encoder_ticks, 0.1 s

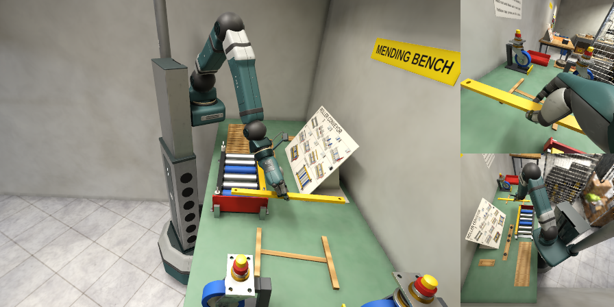R joints 90 42 110 -19 45, 97 -614 143, 42 -29 -86, -56 -83 0, 9, tips 15 29 124, 15 62 125, 7 44 64. Torso joints 750. Base. Camera -354 -1040 654, 41 75 -52, 88 -47 2
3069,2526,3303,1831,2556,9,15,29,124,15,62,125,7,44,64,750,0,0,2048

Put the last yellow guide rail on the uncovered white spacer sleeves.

3041,2436,3408,1824,2558,0,16,35,123,16,56,123,7,44,64,750,0,0,2048
